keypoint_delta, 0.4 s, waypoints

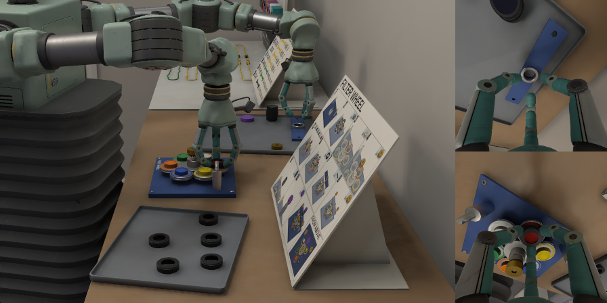R -20 527 1430, 0 100 0, 5 0 -100, 33, tips 0 -23 146, 21 12 146, -21 13 146. L 210 515 1796, 0 100 0, 56 0 83, 37, tips 0 27 147, 23 -13 146, -22 -13 146. Base. Camera 573, 0 33 94, 100 -1 0

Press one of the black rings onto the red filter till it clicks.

R500500500500501511501501489t500493500i505503500m495503500 L500500500503500504498501497t500500500i500500500m500500500 B500500500
